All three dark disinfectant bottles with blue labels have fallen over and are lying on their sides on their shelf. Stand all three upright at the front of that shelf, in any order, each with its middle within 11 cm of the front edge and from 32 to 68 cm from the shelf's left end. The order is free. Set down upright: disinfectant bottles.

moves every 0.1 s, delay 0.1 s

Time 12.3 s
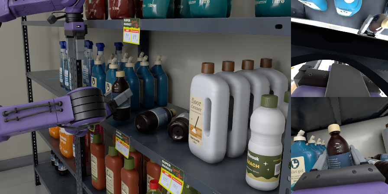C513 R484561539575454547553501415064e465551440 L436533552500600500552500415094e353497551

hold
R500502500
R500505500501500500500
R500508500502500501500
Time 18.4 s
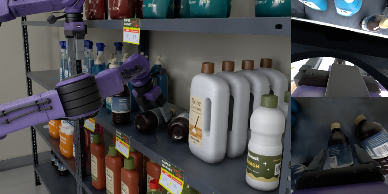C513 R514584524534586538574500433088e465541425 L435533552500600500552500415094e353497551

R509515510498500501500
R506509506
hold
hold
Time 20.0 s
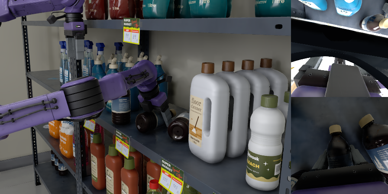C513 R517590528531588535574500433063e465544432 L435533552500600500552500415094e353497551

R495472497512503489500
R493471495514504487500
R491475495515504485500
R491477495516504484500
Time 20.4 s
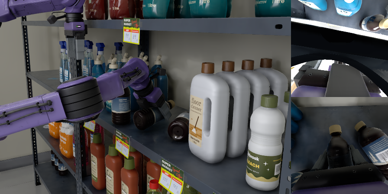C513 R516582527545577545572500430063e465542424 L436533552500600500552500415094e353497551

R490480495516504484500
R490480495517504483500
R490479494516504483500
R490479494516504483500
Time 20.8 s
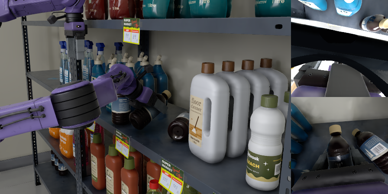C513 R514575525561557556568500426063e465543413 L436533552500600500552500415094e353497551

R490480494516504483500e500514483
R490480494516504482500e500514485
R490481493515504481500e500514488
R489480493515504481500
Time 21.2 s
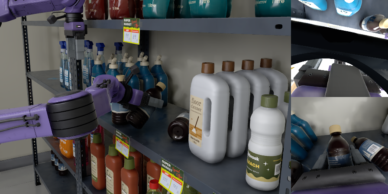C513 R510569523573531561564500423063e464546407 L436533552500600500552500415094e353497551

R489483493515504481500
R489483493515504481500
R489486493515505481500
R488487492515505480500
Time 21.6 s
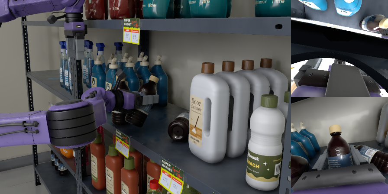C513 R507563521580504560560500420063e465551404 L436533552500600500552500415094e354497551

R487490492514504480500
R486492491514504480500
R487495492513504481500
R487497492512504482500
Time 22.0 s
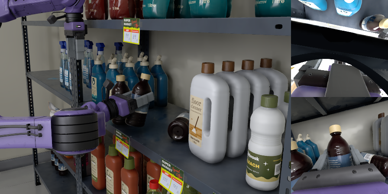C513 R503560518580475554556501417063e466555406 L436533552500600500552500415094e354497551

R489499493510504484500
R489499494508503487500
R493500496505502491500
R496499498
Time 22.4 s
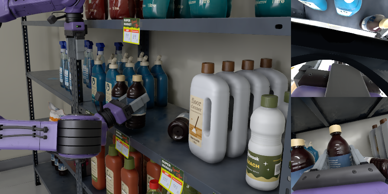C513 R499560515576456547553501415063e467559409 L436533552500600500552500415094e354497551

hold
hold
hold
R500503500
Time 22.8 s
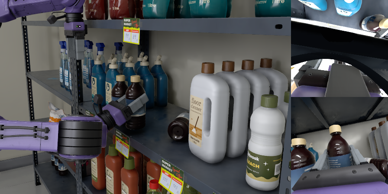C513 R499560515575453546552500415063e467560410 L436533552500600500552500415094e354497551

R500507499
R500510499
R500509500
R500506500
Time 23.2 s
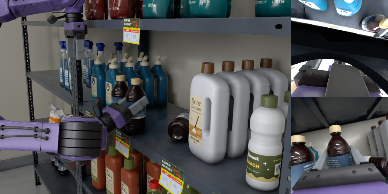C513 R499563515575453546552500415063e467561411 L436533552500600500552500415094e354497551

hold
hold
hold
hold
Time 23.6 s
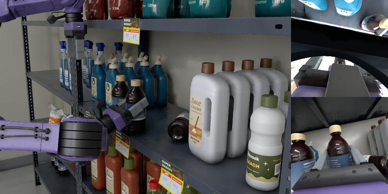C513 R499564515575453546552500415063e467562411 L435533552500600500552500415094e354497551

R500499500
hold
hold
hold
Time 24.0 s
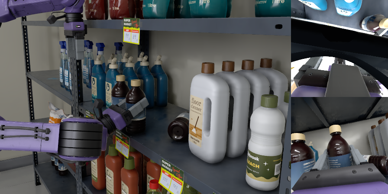C513 R499564515575453546552500415063e467562411 L435533552500600500552500415094e354497551

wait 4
R500500500500500500525
hold
hold
hold
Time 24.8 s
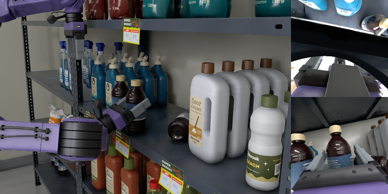C513 R499564515575453546552500415088e467562411 L435533552500600500552500415094e354497551

hold
hold
R496500498499499500500
R484500489497497502500
R474501480494493505500
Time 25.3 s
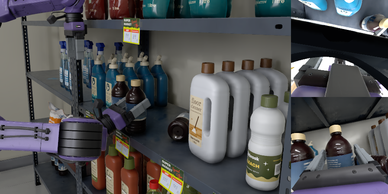C513 R499564515575453546553500415088e467562411 L435533552500600500552500415094e354497551

R473502476489487510500
R478503474484482513500
R487507473480479515500
R495511470478478516500
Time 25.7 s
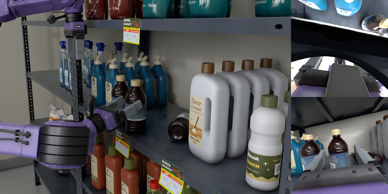C513 R490565507571469563565495424088e463558395 L435533552500600500552500415094e354497551

R507515464478483518500
R518518458480489518500
R527513463482496518500
R534505475484501518500
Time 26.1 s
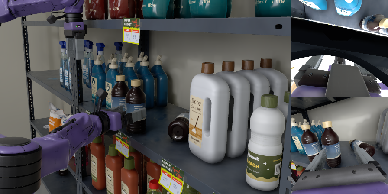C513 R492569496562498578578492438088e446559371 L435533551500600500552500415094e354497551

R537499487484504518500
R545496497482505519500
R554494505480505520500
R557493513481504520500e532458545
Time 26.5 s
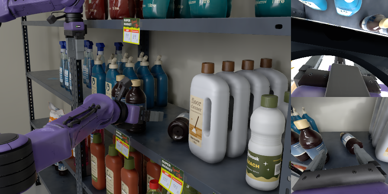C513 R508570489562529573577496436088e444557369 L435533552500600500552500415094e353497551

R554494519484502518500
R546495521487501514500
R539497521490500510500
R528498516493499506500
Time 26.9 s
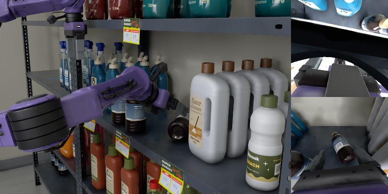C513 R524568494556552564576499435088e454544385 L435533552500600500552500415094e353497551

hold
R506501503499500502500
R501501500
hold
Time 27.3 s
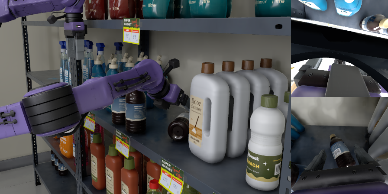C513 R531568499553559562576500435088e458540393 L435533552500600500552500415094e354497551

hold
R503506504496497502500
R505511507492494505500
R507517510489491508500
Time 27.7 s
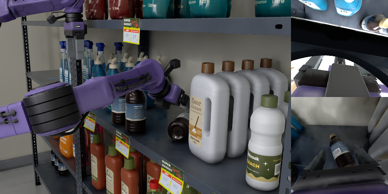C513 R532569499551561561577499437088e458540394 L435533551500600500552500415094e354497551

R508519512487490509500
R508522514485488509500
R507523515485488509500
R506524515485488509500
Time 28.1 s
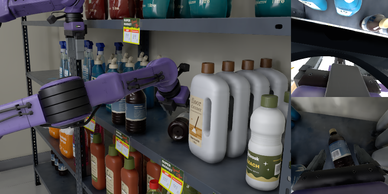C513 R535575502539573557583499445088e462539405 L435533552500600500552500415094e354497551

R505525516486489508500
R505525517488490507500
R505524517490492505500
R505521515493494503500
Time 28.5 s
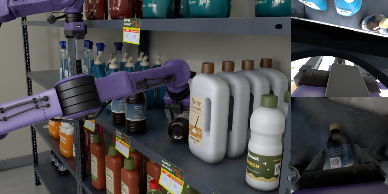C513 R537584508522586547591500458088e465540422 L435533552500600500552500415094e353497551

R505517513
R503511508
R502505504500500500500
R500501501500500500500
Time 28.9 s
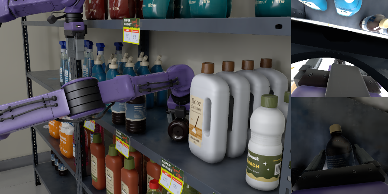C513 R538590513518588543593500462088e465544434 L435533552500600500552500415094e354497551

hold
hold
R500500500500500500460
R500500500500500500460
R500500500500500500460
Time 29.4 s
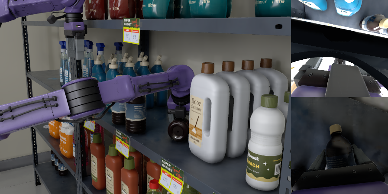C513 R538590513518588543593500462073e465545434 L435533552500600500552500415094e354497551

R500500500500500500490
R500500500500500500490
R500500500500500500490
R500500500500500500490
